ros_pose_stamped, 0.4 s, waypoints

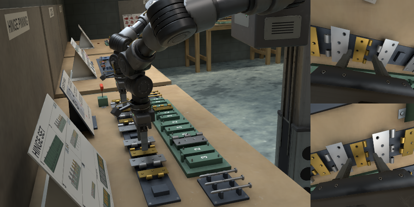R 629 -225 51, 1 -8 -100, 24 -97 9, 62. L 517 230 51, 1 -8 -100, 23 -97 8, 62. Base. Camera 439 1233 514, 3 -95 -31, -100 -1 -6
right_pose: {position: {x: 0.6289, y: -0.2253, z: 0.0511}, orientation: {x: 0.992, y: 0.119, z: 0.002, w: 0.043}}
right_gripper: {position: 0.0623}
left_pose: {position: {x: 0.5175, y: 0.2305, z: 0.0511}, orientation: {x: 0.992, y: 0.118, z: 0.000, w: 0.040}}
left_gripper: {position: 0.0615}
base: {forward: 0.0000, left: 0.0000, turn_left: 0.000}

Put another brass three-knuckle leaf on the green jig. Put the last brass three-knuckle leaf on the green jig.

right_pose: {position: {x: 0.6277, y: -0.2247, z: 0.0204}, orientation: {x: 0.992, y: 0.119, z: 0.004, w: 0.044}}
left_pose: {position: {x: 0.5167, y: 0.2297, z: 0.0205}, orientation: {x: 0.992, y: 0.119, z: 0.002, w: 0.040}}
